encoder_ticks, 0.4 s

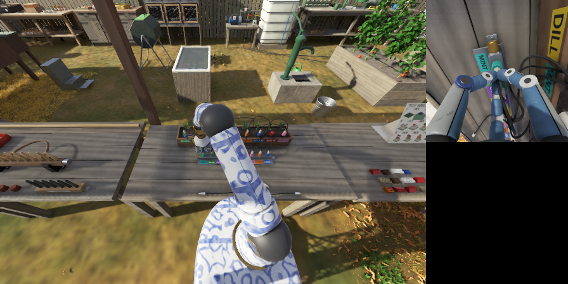R joints -31 50 -10 89 11 41 58, 539 213 91, 2 0 -100, 75 -66 1, 2, tips 0 -7 146, 7 3 146, -11 6 146. Torso joints 587. Base. Head 0 51. Camera 14 150 826, 63 0 -78, 0 -100 0
1698,2614,1937,3060,2175,2519,2704,2,0,-7,146,7,3,146,-11,6,146,587,0,0,2048,2045,2630

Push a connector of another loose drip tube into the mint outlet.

1699,2615,1937,3062,2175,2521,2703,7,0,-14,146,12,7,146,-13,7,146,586,0,0,2048,2046,2630
